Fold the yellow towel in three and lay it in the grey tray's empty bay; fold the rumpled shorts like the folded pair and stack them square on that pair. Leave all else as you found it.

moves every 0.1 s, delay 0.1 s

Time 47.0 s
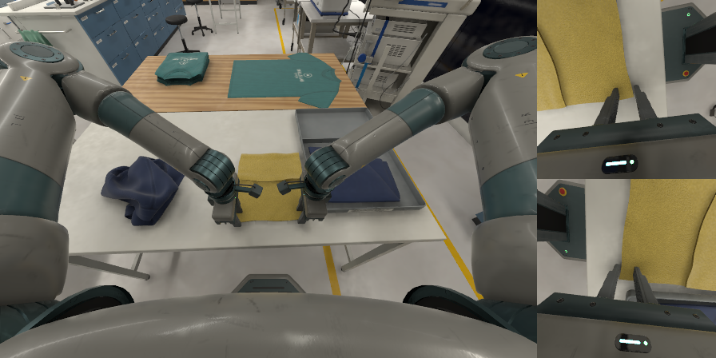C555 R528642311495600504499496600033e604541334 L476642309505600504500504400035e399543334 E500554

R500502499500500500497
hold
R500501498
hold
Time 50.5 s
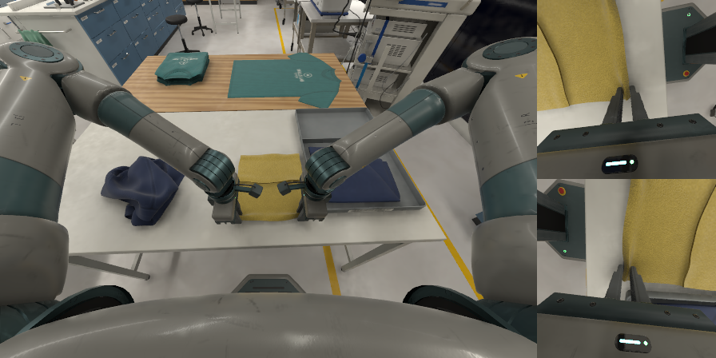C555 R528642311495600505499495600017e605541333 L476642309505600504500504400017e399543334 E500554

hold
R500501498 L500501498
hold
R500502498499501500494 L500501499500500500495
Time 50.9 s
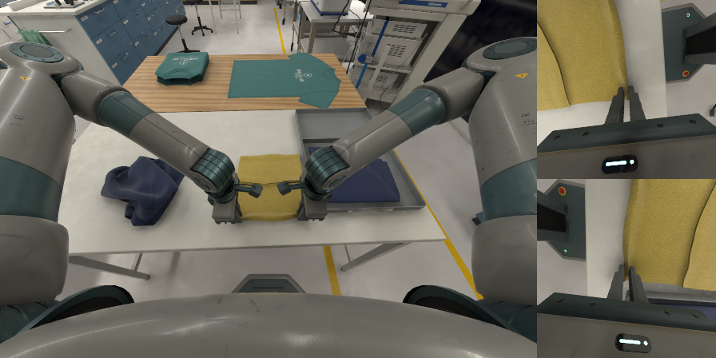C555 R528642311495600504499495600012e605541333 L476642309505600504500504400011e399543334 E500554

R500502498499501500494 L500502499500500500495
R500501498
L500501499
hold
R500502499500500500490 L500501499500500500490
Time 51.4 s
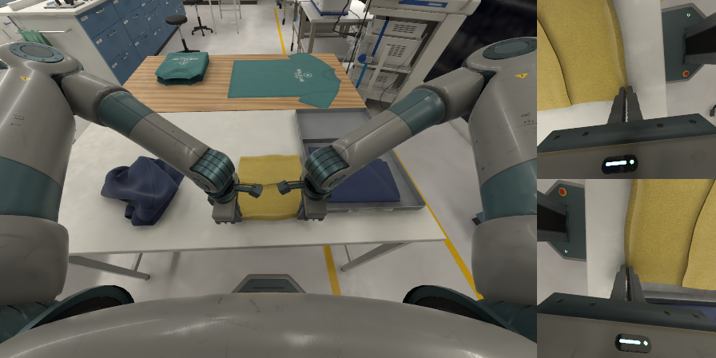C555 R528642311495600504500496600005e604541333 L476642309505600504500504400005e399543334 E500554

hold
hold
R500501498
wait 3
R500498499 L500498500
R500494500499500500500 L500494501499500500500
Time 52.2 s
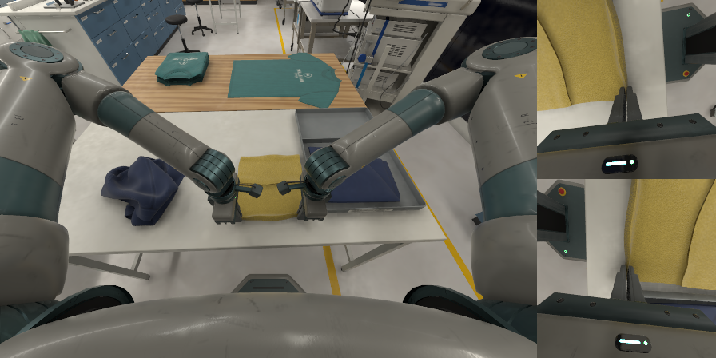C555 R528641311495600504499496600005e604541333 L476641309505600504500504400004e399542334 E500554

R500488501 L500488503
R500482503498500500500 L500482506498500500500
R500475506 L500475510
R499471509497500501500 L500471513498499501500
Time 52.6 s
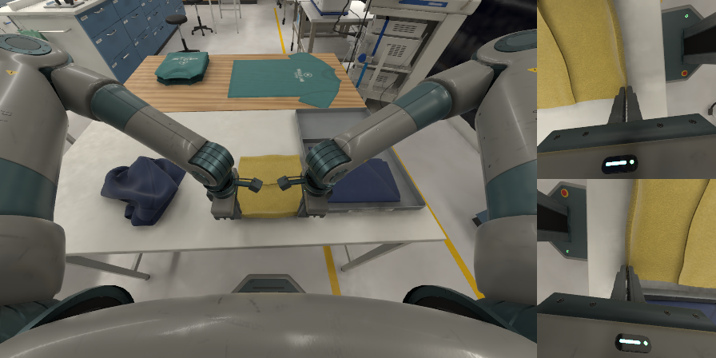C555 R528636312495600503500497600005e606536332 L476636311505600502500502400004e397538332 E500554

R499471512e509474491 L501470516497499501500e492473492
R500472514497500500500 L500472518e492476492
R500474517496500500500 L500474521496500500500e491480491
R499476520496500500500 L500476523496500500500e491484492
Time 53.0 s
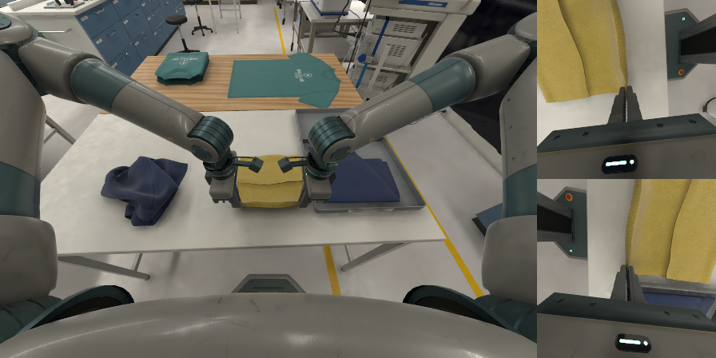C555 R528628317495600500500500600005e608530330 L476628317505600500501500400004e395531330 E500554

R499477525496500500500 L500478526495500500500e491487493
R499478529496500500500 L499479529496500500500
R499480531495500500500 L499481531496500500500
R499484533495500500500 L499483532496500500500
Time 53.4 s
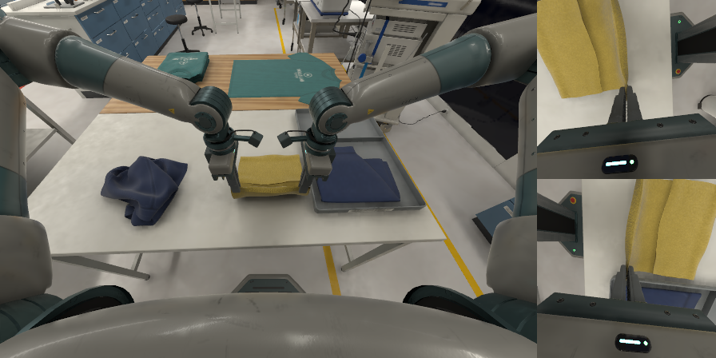C555 R527620325494600495499505600005e610524327 L476620326505600494500494400004e393526328 E500554

R499487533496500500500 L499487532496500500500
R500492533497500500500 L499491532496500500500
R500497533 L499497533498500500500
R499503534e492506506 L499503534500500500500
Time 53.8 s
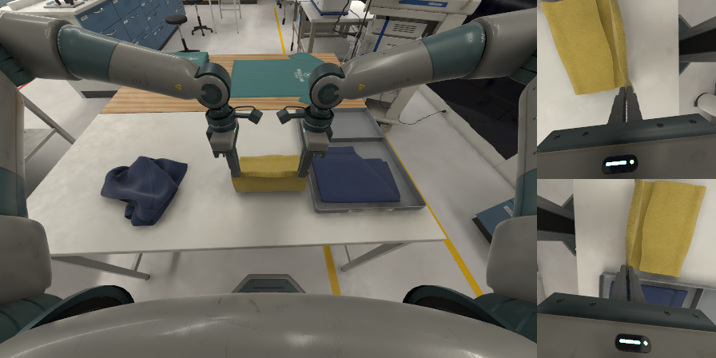C555 R527616338494599490499510599005e610525327 L475616339505599489500489401004e393526327 E500554

R499508534501500500500 L499509534
R499512535502500500500 L499512534502500500500e509509507
R499515533 L499515533
R500518531502500500500 L499517532503500500500
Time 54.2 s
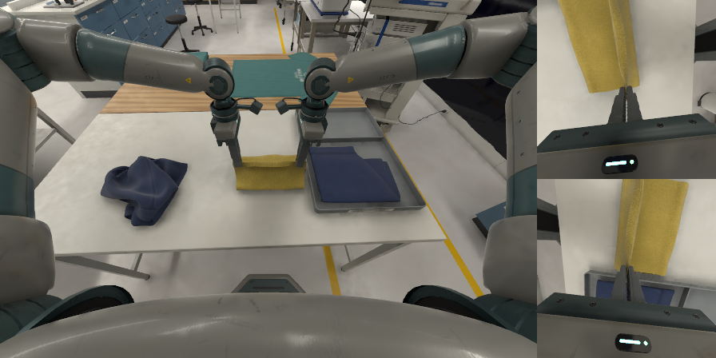C555 R527620350494599491499509600005e607528330 L475620351505599490500490400004e395529329 E500554

R500520528503500500500 L499520528504500500500
R499521525505500500500 L499522525505500500500
R499524522506500500500 L500524522506500500500
R499527520507500500500 L499527520506500500500
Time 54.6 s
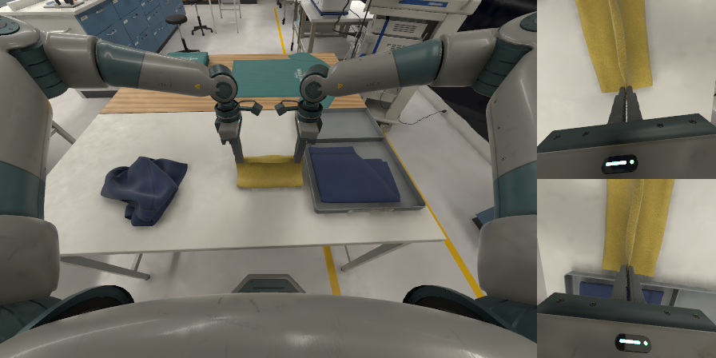C555 R526628360494600495499505600005e604533332 L475628360505600495500495400004e397534331 E500554

R500527516506500500500 L499527516506500500500
R500524512506500500500 L500525512506499500500
R500519508 L500519508
R500513505503500500500 L500513504504500500500
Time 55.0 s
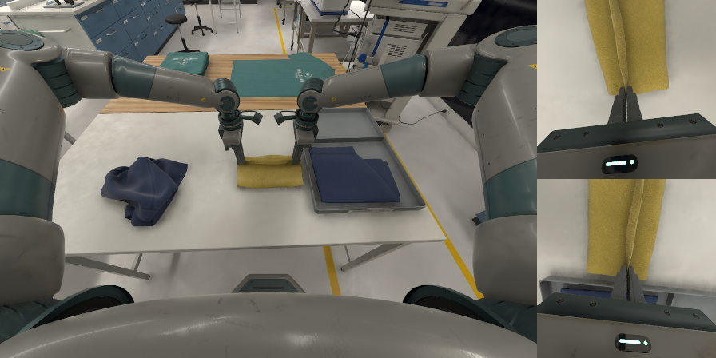C555 R526636364495600500499500600005e603537333 L475636365505600501501501400004e398538332 E500554

R500507502502500500500 L500507502
hold
hold
R500499499501500500500
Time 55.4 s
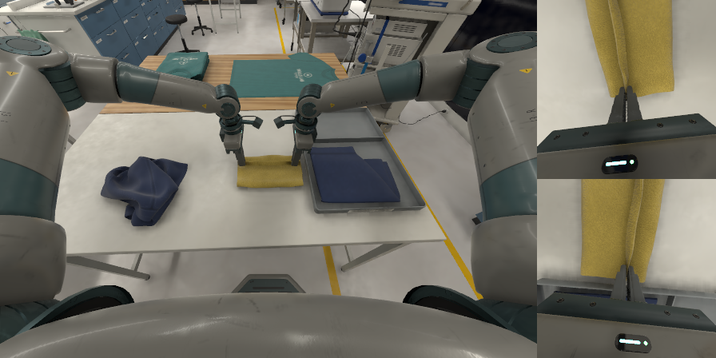C555 R526638365495600502499498600005e603539333 L475638366505600503500503400004e398540333 E500554

hold
L500499499
R500499501500500500511 L500499500500500500511
R500499503 L500499503
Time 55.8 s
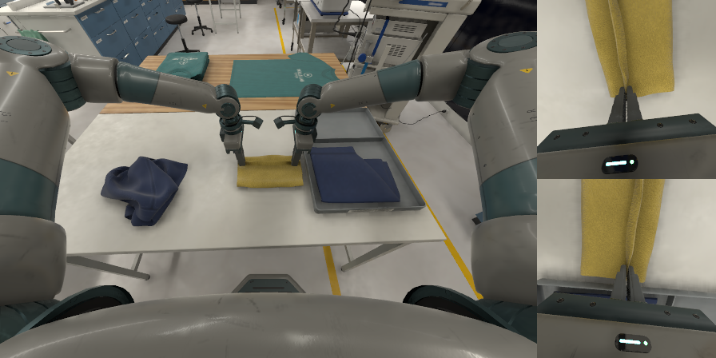C555 R526638366494600503499497600016e603539333 L475638366505600503500503400015e398540333 E500554

R500499506500500500515 L500499506500500500515
R500499508 L500498508
R500499510e494500502 L500498510e506500503
R500499512 L500498512e507501503
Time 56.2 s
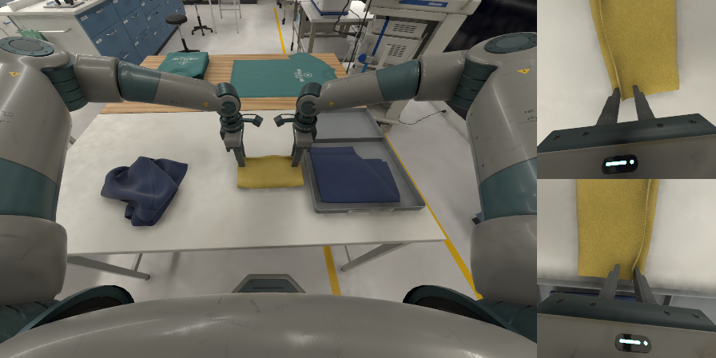C555 R526638368495600502499498600031e602539334 L475638369505600503500503400030e399540333 E500554

R500498513 L500499513e507501503
R500499513 L500499514
R500499513 L500499513
R500499514 L500499514
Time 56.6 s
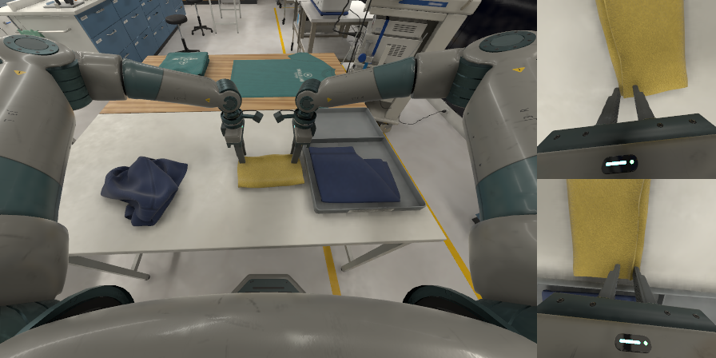C555 R526638373494600502499498600031e600539335 L475638373505600502500502400030e401540334 E500554

R500498513 L500498513
R500497513 L500497513
R499494510501500500504 L500495510500500500505
R499491506500500500500 L500491505
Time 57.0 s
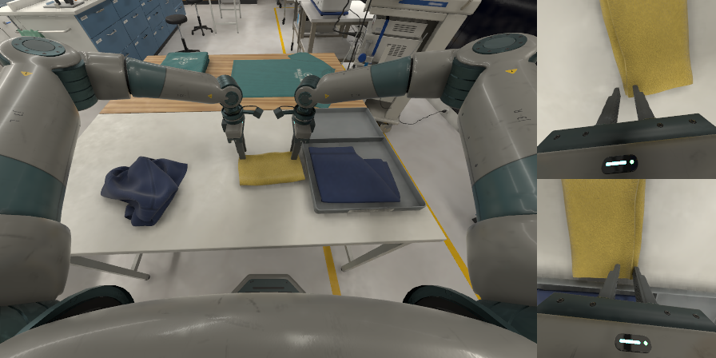C555 R526638377495600502499498600031e599540335 L475638378505600503500503400030e402541334 E500554

R500486501499500500511 L500487500499500500511
R500482498 L501483495498500500500
R501483493498501500512 L501483490498500500512
R500487487 L501486485
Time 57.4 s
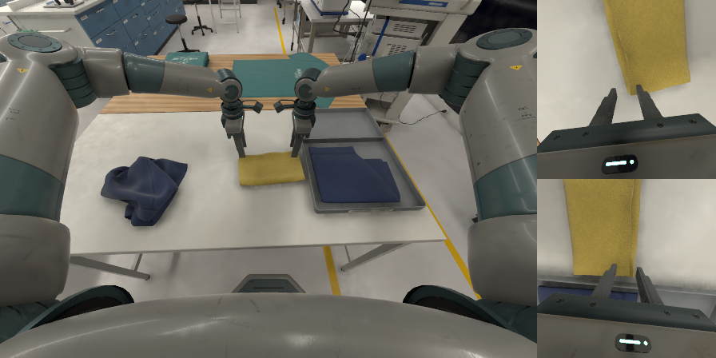C555 R526633378495600501499499600057e599538335 L475633377505600501500501400058e403539334 E500554

R500491479499500500512 L500490477499500500512
R500493469 L500493468
R500495463500500500508 L500495463500500500507
R500497461e509492495 L499497462e490493494
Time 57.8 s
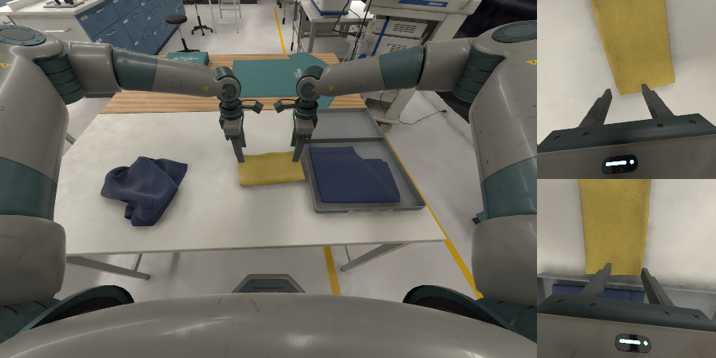C555 R526630369495600501500499600077e602535333 L475630368505600500500500400077e399536332 E500554

R500498465500500500503 L500498466500500500503e491494495
R500499472 L500499473e495496497
R500499481 L500499482
hold
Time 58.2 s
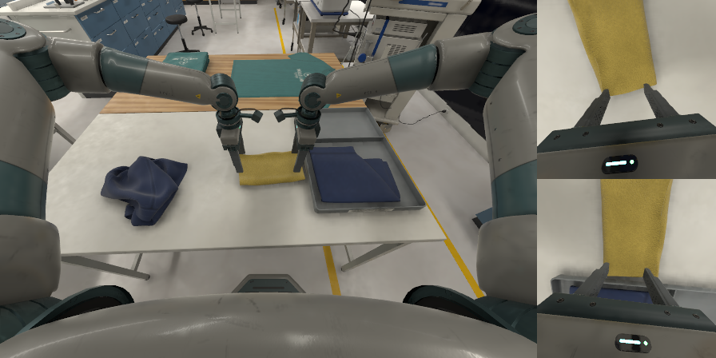C555 R526630359495600501500499600080e605532332 L475630359505600501500501400080e396534331 E500554

R500499495
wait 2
R500499499
hold
R501502501 L500502499500499500500
R501505503500499500500 L500505499500498500500
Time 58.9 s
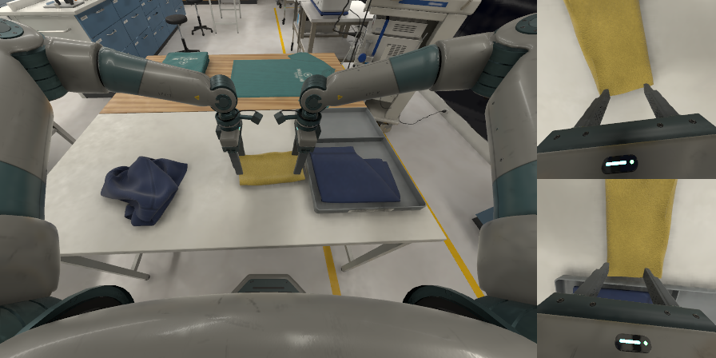C555 R526630358495600500500500600080e605532332 L475630358505600500500500400080e396534331 E500554

R502509506500497500500 L501509500500497500500
R503513508500496500500 L501513500500496500500
R503515510500495500500 L501515500500495500500
R504515510500495500500 L501516500500495500500
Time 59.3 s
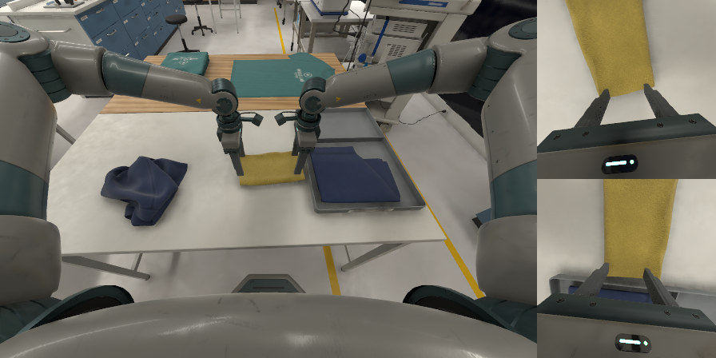C555 R527633360495600500497500600080e605534332 L475633358505600500503500400080e397535331 E500554

R503513508500496500500 L501513500500496500500
R503509506500497499500 L501509500500497500500
R501505503
hold
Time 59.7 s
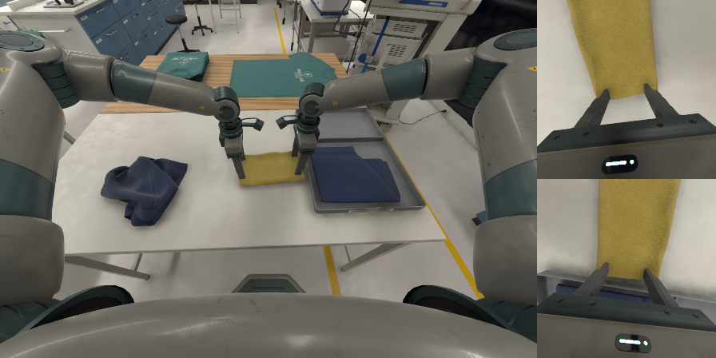C555 R528638364495600499492500600080e604538333 L475638359505600500509500400080e398539332 E500554

hold
hold
hold
R500500499 L500501499
R500502499 L500502499
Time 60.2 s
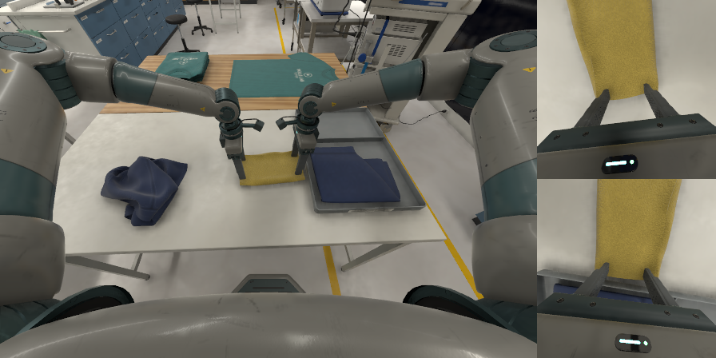C555 R528638364495600499491500600080e603538333 L475638359505600500509500400080e398539332 E500554

R500503499 L500503499
R500503499 L500503500
R500503499 L500503499
R500503499 L500503499
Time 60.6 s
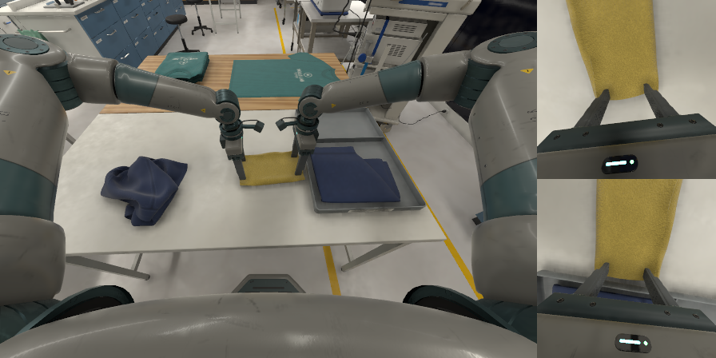C555 R528639364495600500491500600080e603539333 L475639359505600500509500400080e398540333 E500554

hold
R500502499 L500501499
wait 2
R500501499500500501490 L500501499500500500490
R500502499500500501490 L500501499500500500490
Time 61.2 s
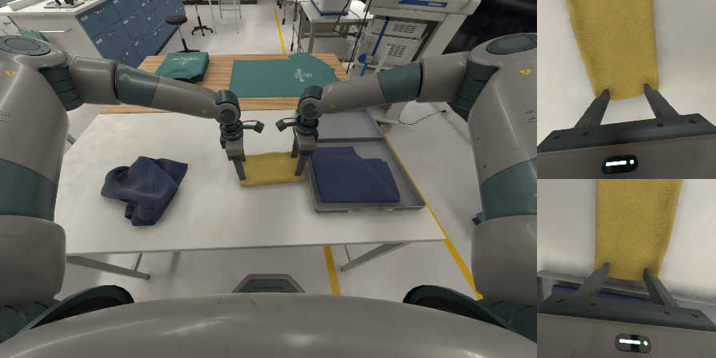C555 R528640364495600500491500600080e603540334 L475640359505600500509500400079e398540333 E500554

hold
R500502499500500500503 L500501499500500500503
R500502499500500500494 L500502499500500500495
R500502499500500500490 L500502499500500500490
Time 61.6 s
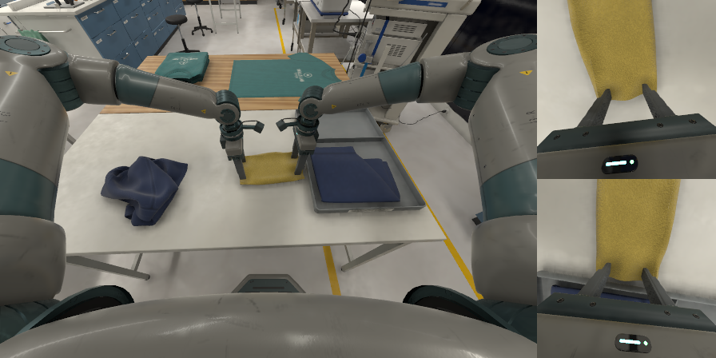C555 R528640364495600500491500600072e604540334 L476640359505600500509500400070e398540333 E500554

hold
R501501498500500500503 L500501499500500500504
R501502498500500500495 L500502499500500500495
hold
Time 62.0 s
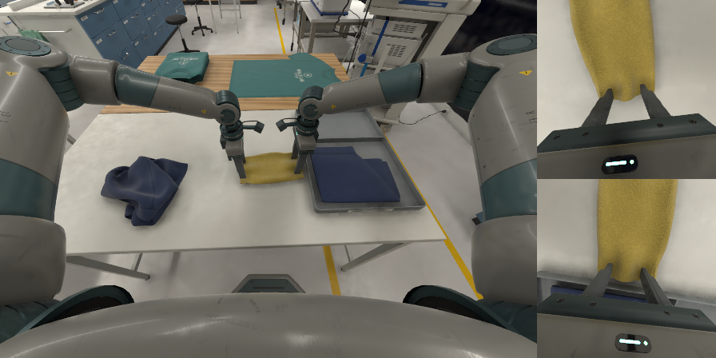C555 R528640364495600500491500600066e604540334 L476640359505600500509500400063e398540333 E500554

R500502499
hold
R500502499499500499490 L499501499500500500492
hold
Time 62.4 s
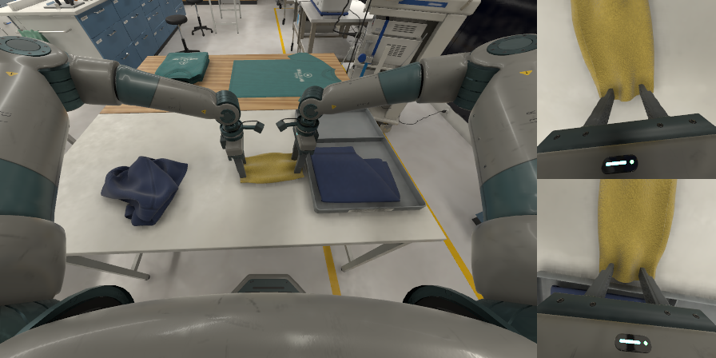C555 R528640364494600500491499600049e604540334 L476640359505600500509500400051e398540333 E500554

R501502499500500500504 L499502499
R501502498500500500500
L499502499500500500503
hold
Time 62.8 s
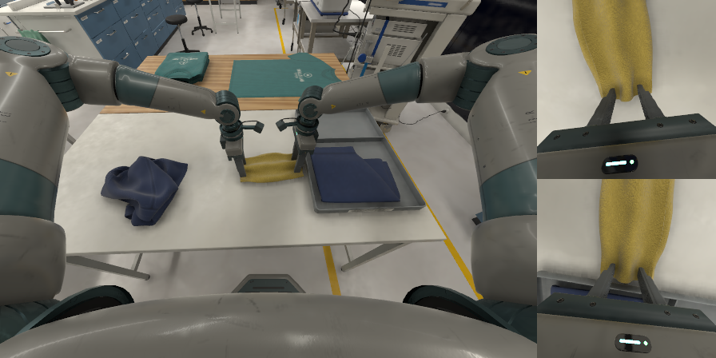C555 R528640364495600500491500600053e604540334 L476640359506600500509500400050e398540333 E500554

R500502499500500500490 L499502499500500500491
R500502499500500500490 L499502499500500501490
L499502499500500501490
R501502498499500500503
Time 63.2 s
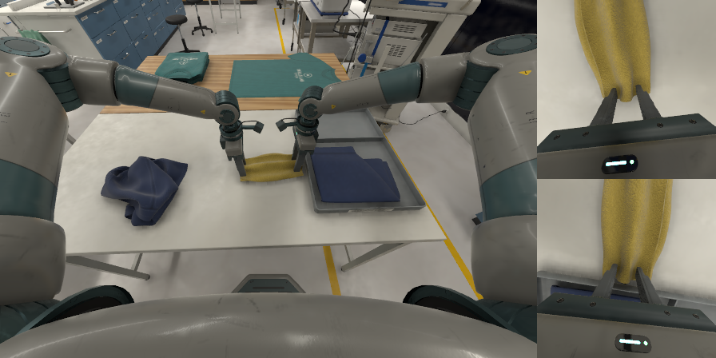C555 R528640364495600500491500600044e604540334 L476640359506600501509500400044e398540333 E500554

R501502498499500500494 L500502499500500500494
R501502498500500500490
hold
R501502499500500499503 L499502499
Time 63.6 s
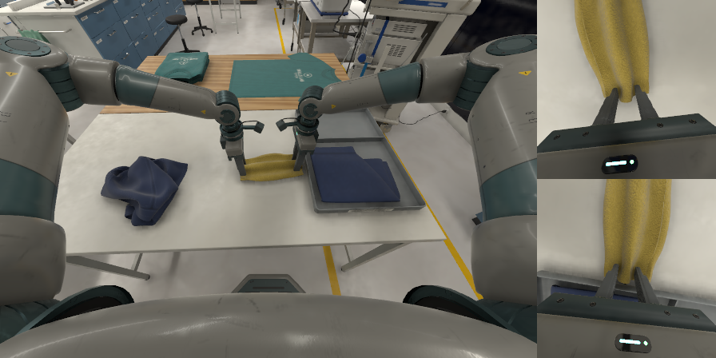C555 R528640364494600500491500600037e604540334 L476640359505600501509500400038e398540333 E500554

R500503499499500499494 L499502499500500500492
R500502499499500500490
R500502499500500500500 L499502499
R500499499500500500503 L500499499
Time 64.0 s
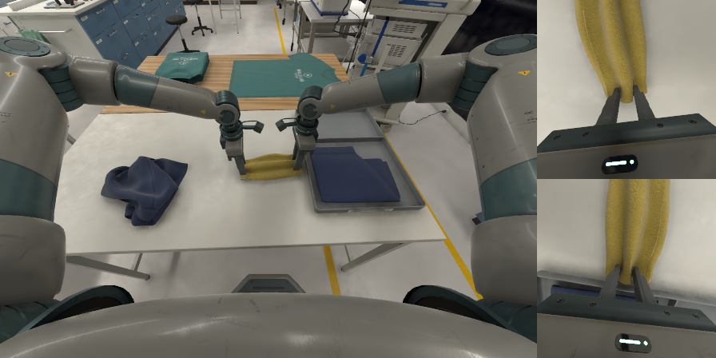C555 R528640364495600499491500600030e603540334 L476640359506600501509500400031e398540333 E500554

hold
R500500499
L500501500500500500503
hold
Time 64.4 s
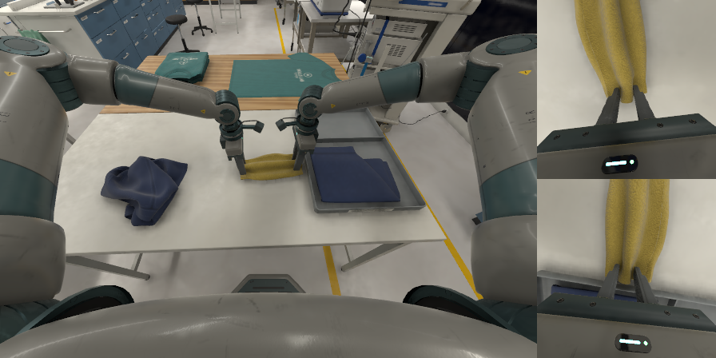C555 R528639364495600499491500600033e603540334 L476639359506600501509500400031e398540333 E500554

R500501499500500500496 L500501499500500500496
hold
L500500499500500500496
R500501499500500500496
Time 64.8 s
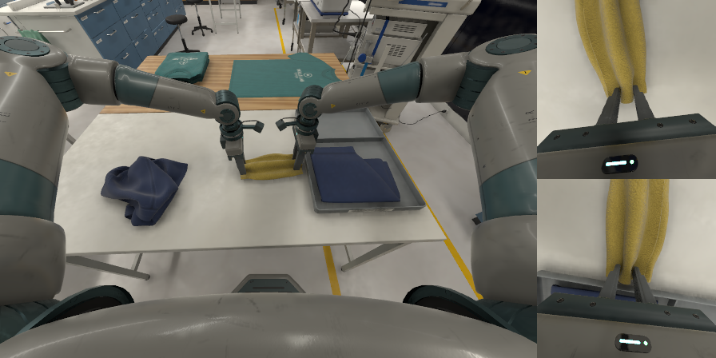C555 R528640364495600499491500600030e603540334 L476639359506600501509500400027e398540333 E500554

L499500499500500500496
R500501499500500500496
L499500499500500500496
R500501499500500500496
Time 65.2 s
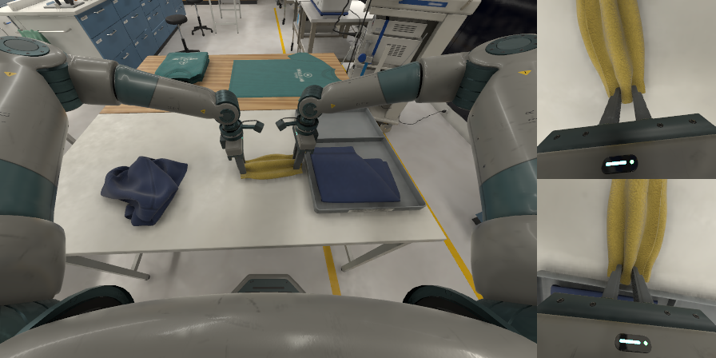C555 R527640364495600499491500600023e603540334 L476639359506600501509500400021e397540333 E500554

L500501499500500500496
R501501498500500500496
L499500499500500500496
R501501498500500500496
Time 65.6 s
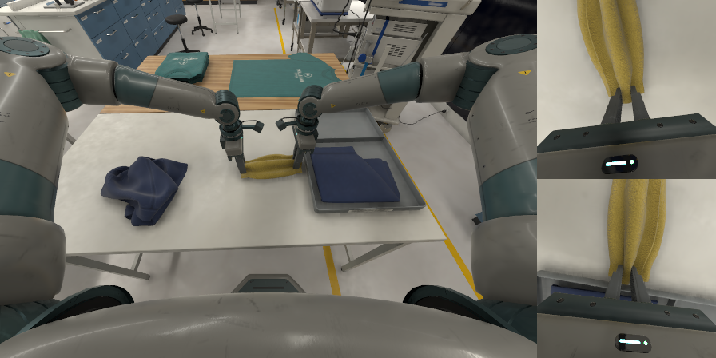C555 R527640364495600500491500600018e603540334 L476639359506600500509500400019e397540333 E500554

L499500500500500501496
R501501499500500499496
L500500499500500501505
R501501499500500499496
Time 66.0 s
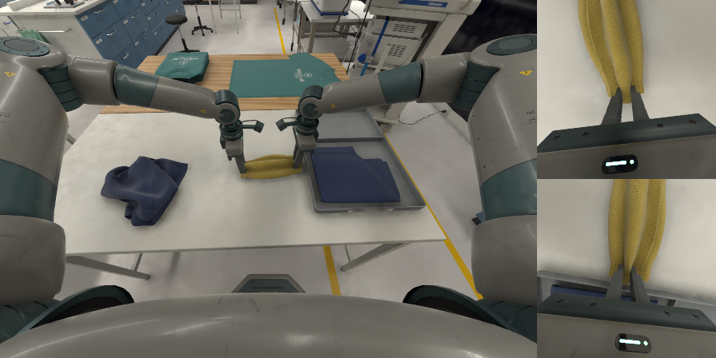C555 R528639364495600500491500600016e604540333 L476639359506600500509500400018e398540333 E500554

hold
R500501499500501500505
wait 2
R501498498500500500500 L499498500
R501494498 L499494500
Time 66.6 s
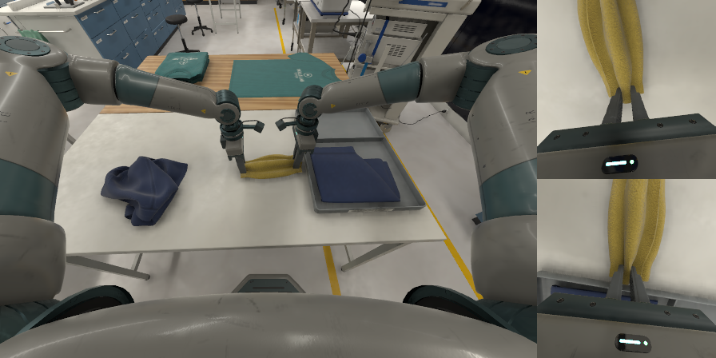C555 R527639364495600500491500600015e603540334 L476639359505600500510500400017e398540333 E500554

R501488499 L499488500
R502482499 L499481500
R502475500 L499475501501501500500
R501469500 L498470502
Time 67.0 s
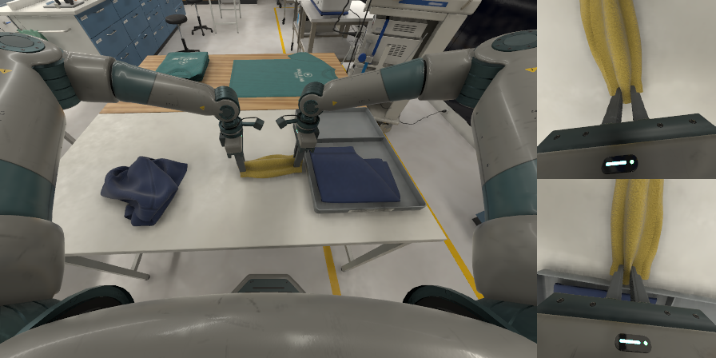C555 R528635364495600500491500600014e605537332 L476635359506600500509500400017e397537332 E500554

R501467501 L498468504
R501468503 L498467506500501500500
R501468507499501500500 L498468510500502500500e503484498
R500469510499502500500 L498469513
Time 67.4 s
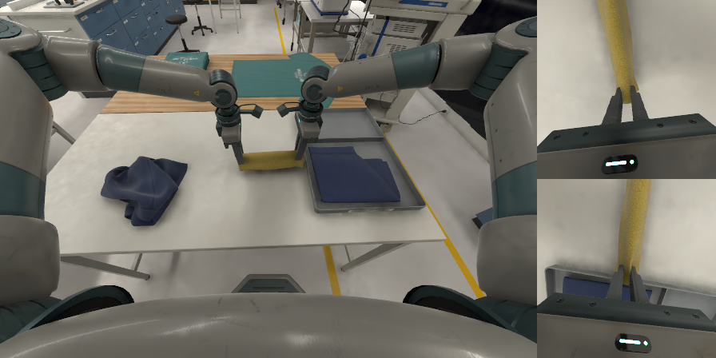C555 R528626365495600500491500600014e606533331 L475626361506600501508501400017e396533331 E500554

R501473511e493486500 L499473514500502500500
R500478511500502499500 L499478513500502501500
R500483509 L499484511
R500488506 L499489508
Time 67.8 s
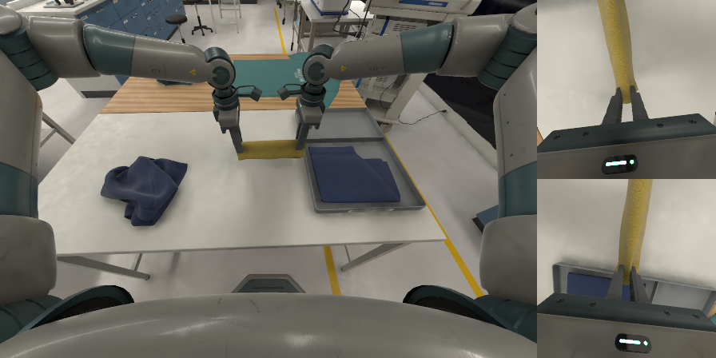C555 R528616369494600499493500600014e604527331 L475616366506600501506500400017e397528330 E500554

R501493503 L499493504
hold
hold
hold
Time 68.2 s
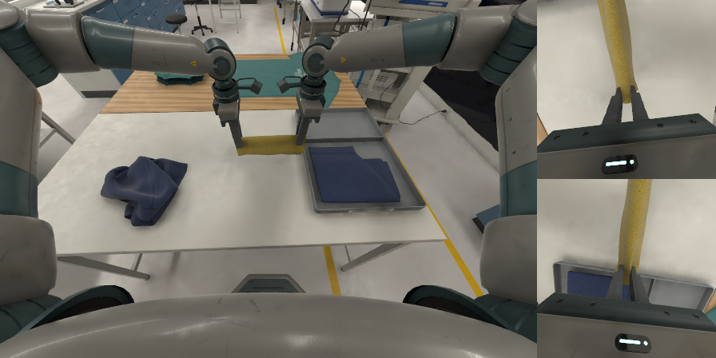C555 R528614370495600499494500600014e604526331 L475614367505600500506500400017e397527330 E500554

hold
hold
hold
hold
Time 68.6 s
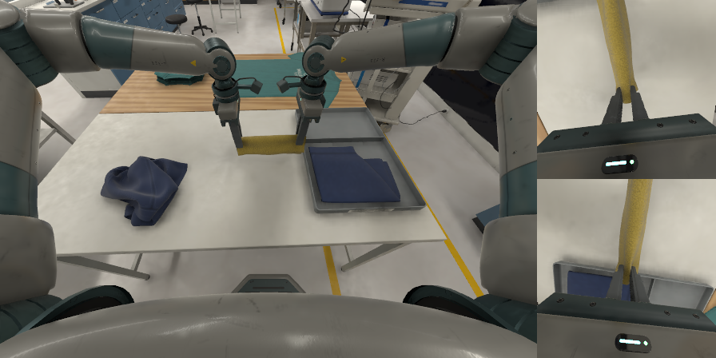C555 R528614370495600499494500600014e604526331 L475614367505600500506500400017e397527330 E500554

hold
hold
B502494500
B505483500
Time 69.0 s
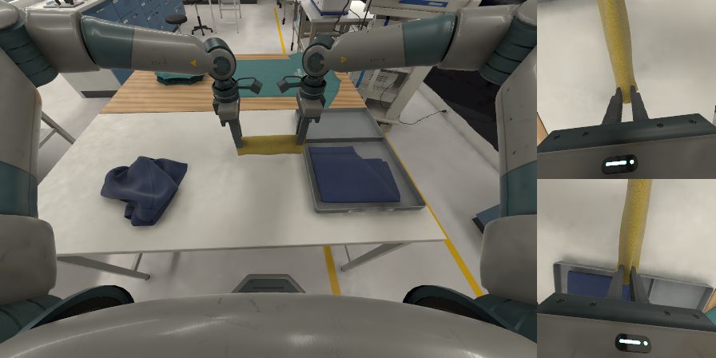C555 R528614370495600499494500600014e604526331 L475614367505600500506500400017e397527330 E500554

R503500500 B509470501
B513459501
B516450500
B518444500
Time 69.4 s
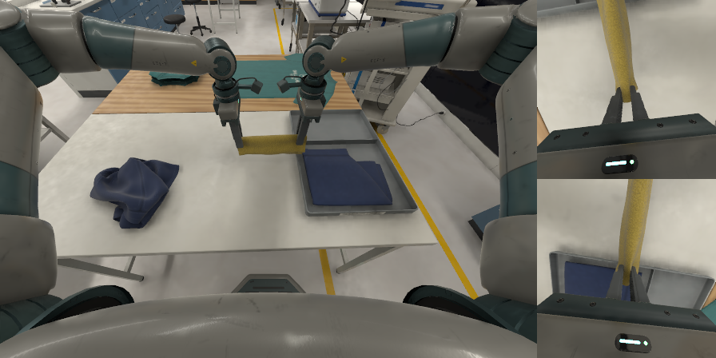C555 R529614371495600500494500600014e605526331 L476614368506600501506500400017e399527331 E500554

B519441500
B518442501
B517446501
B515453500
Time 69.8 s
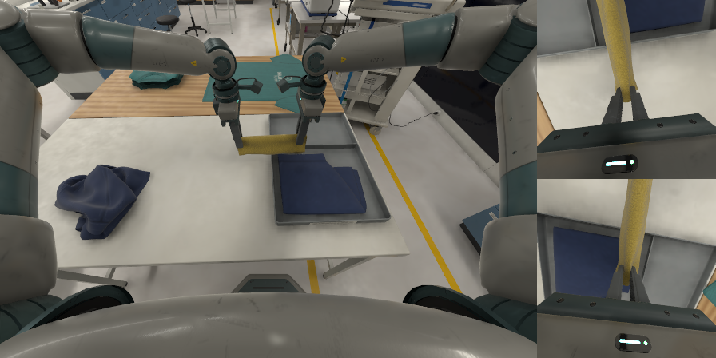C555 R527614370495600499494500600014e606526331 L475614367505600500506500400017e400527330 E500554

B512462500
B509473500
B505486500
hold
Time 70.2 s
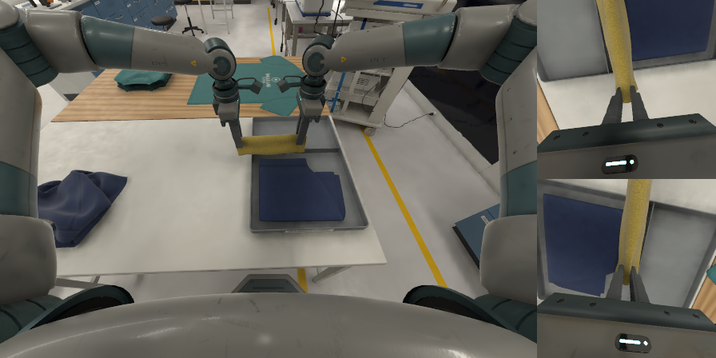C555 R527614370494600499494500600014e602526330 L474614367505600500506500400017e396527329 E500554

hold
hold
hold
hold
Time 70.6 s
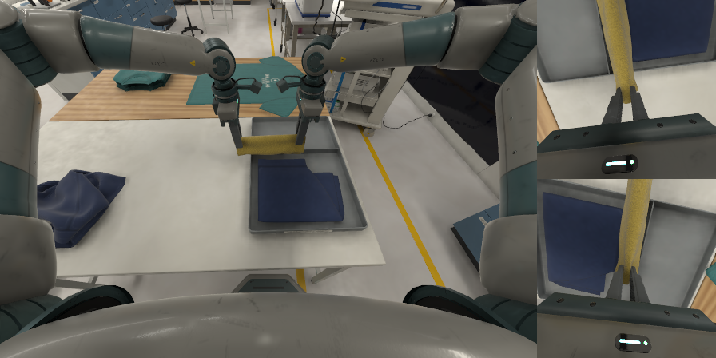C555 R528614370495600500494500600014e604526331 L475614367506600501506500400017e398527330 E500554

hold
hold
hold
hold
